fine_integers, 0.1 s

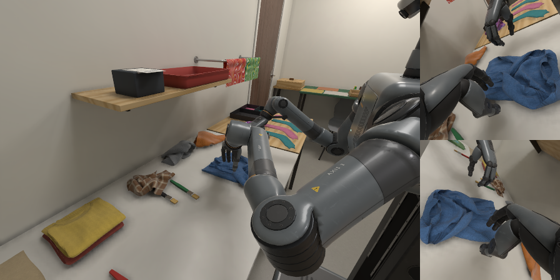R 487 -181 890, 0 4 -100, 62 79 3, 45, tips 17 16 123, 26 77 125, 6 78 124, -15 77 121. L 494 53 890, 0 -4 -100, -60 80 -3, 46, tips 17 -16 124, 26 -78 125, 6 -78 125, -15 -77 121. Base. Camera 232 672 1317, 47 -77 -43, -85 -53 2
48663,-18079,89000,-10165,-29540,-547,4545,1694,1578,12333,2633,7743,12453,560,7804,12439,-1530,7740,12138,49351,5289,88972,9900,-29661,619,4550,1713,-1567,12384,2632,-7753,12500,560,-7781,12468,-1532,-7747,12072,0,0,0

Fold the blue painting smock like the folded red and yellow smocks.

51799,-19417,88886,-8575,-30463,-386,4545,1685,1590,12333,2623,7740,12455,560,7771,12387,-1487,7748,12133,52899,6220,88858,8286,-30524,470,4592,1710,-1537,12403,2674,-7744,12504,560,-7799,12472,-1575,-7736,12054,5,0,0
